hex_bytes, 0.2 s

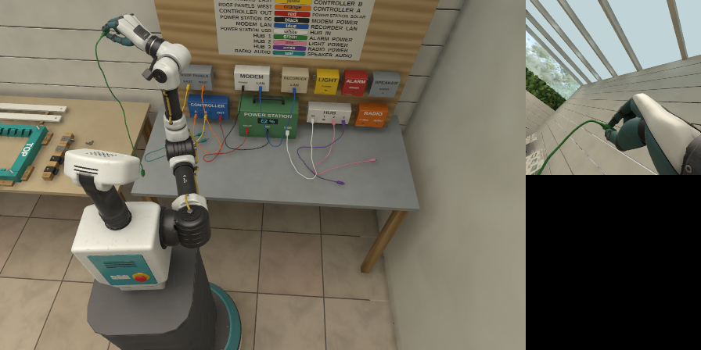R -457 605 987, -88 29 38, -29 -96 5, 0, tips 16 38 124, 16 57 126, 7 45 63, -10 43 56, -22 42 51. Base. Camera 2168, 1 80 60, 100 -1 0

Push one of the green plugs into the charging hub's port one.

7FD7FE7F5800800800FFF8008008008008008008008008008008008008008008008F280C73A
